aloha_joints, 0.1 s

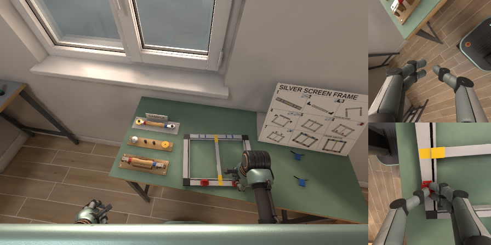R joints -15 -2 107 -1 -92 1, 331 -229 30, 0 0 -100, 100 -3 0, 0, tips 0 -7 144, 12 7 146, -12 7 146. L joints -60 17 137 -6 -55 58, 201 299 101, 40 12 -91, -69 -61 -38, 12, tips 0 15 146, 12 -14 146, -12 -14 146. Torso joints 871. Base. Head 0 56. Camera 118 2 801, 56 0 -83, 0 -100 0
[-1.050, 0.290, 2.383, -0.100, -0.955, 1.007, 0.10, 0.000, 0.015, 0.146, 0.012, -0.014, 0.146, -0.012, -0.014, 0.146, -0.257, -0.027, 1.859, -0.025, -1.605, 0.022, 0.00, 0.000, -0.007, 0.144, 0.012, 0.007, 0.146, -0.012, 0.007, 0.146, 0.871, 0.000, 0.000, 0.000, 0.002, 0.978]

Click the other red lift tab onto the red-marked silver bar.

[-1.049, 0.290, 2.388, -0.100, -0.960, 1.006, 0.10, 0.000, 0.014, 0.145, 0.012, -0.014, 0.146, -0.012, -0.014, 0.146, -0.258, -0.029, 1.848, -0.026, -1.596, 0.022, 0.02, 0.000, -0.010, 0.144, 0.012, 0.010, 0.146, -0.012, 0.010, 0.146, 0.871, 0.000, 0.000, 0.000, 0.001, 0.978]
